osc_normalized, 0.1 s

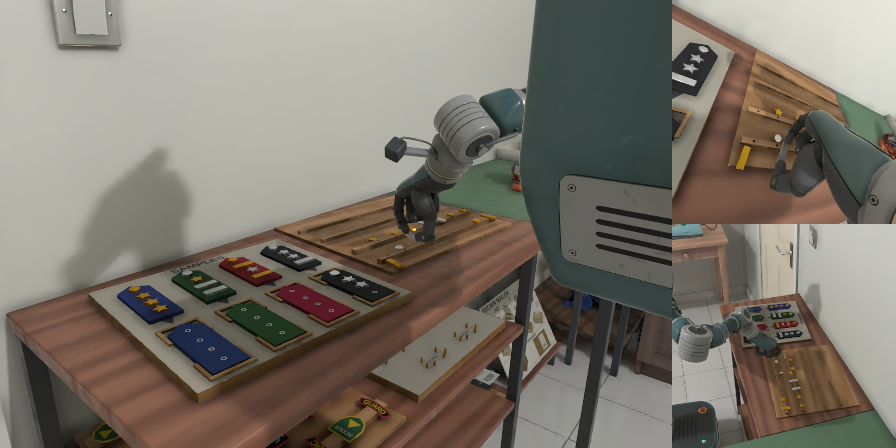R 467 -243 892, 0 1 -100, 93 -36 -1, 17, tips 17 24 107, 17 68 108, 6 45 63, -10 42 57, -22 41 52. Base. Camera -37 399 1175, 70 -65 -30, -68 -73 -1

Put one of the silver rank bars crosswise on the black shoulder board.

[-0.022, 0.056, 0.000, -0.013, 0.001, -0.109, 0.95, 0.000, 0.000, 0.000, 0.000, 0.000, 0.000, 0.000, 0.000, 0.000, 0.000, 0.000, 0.000, 0.000, 0.000, 0.000, 0.000, 0.000, 0.000]
